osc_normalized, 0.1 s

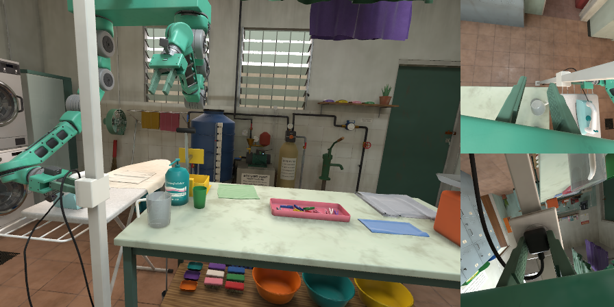R 385 12 211, -11 98 -18, -99 -11 0, 35. L 321 251 534, 52 -6 -85, -10 -99 1, 40. Base. Camera 989 617 488, -97 -18 -18, -19 98 5

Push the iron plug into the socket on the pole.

[0.000, 0.013, 0.000, 0.000, 0.000, 0.000, 1.00, 0.000, 0.000, 0.000, 0.000, 0.000, 0.000, 0.24, 0.000, -0.002, -0.001]
